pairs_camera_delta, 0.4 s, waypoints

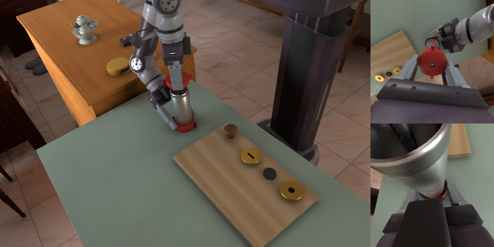R -9 -15 931, 59 81 2, -73 54 -41, 67. L -21 -130 807, 11 70 71, -2 -71 71, 67. Base. Camera 1452, -11 -70 -71

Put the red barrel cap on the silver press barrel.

R: position x=+0 y=+0 z=+0 rotation rx=+0.1 ry=+0.0 rz=-0.1 grip=-9 | L: position x=+1 y=+8 z=+7 grip=-9 | base forward=+0 left=+0 turn_left=+0.0
